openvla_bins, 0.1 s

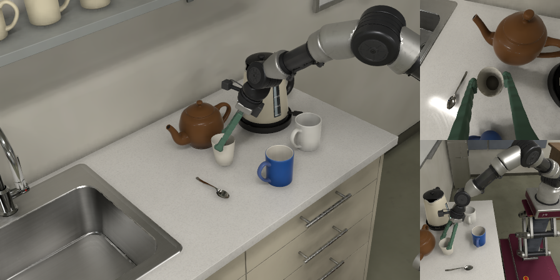R 39 -4 1700, -41 65 64, 29 -57 77, 62. Camera 1980, -6 -82 -58

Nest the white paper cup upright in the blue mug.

130 115 117 128 128 128 159
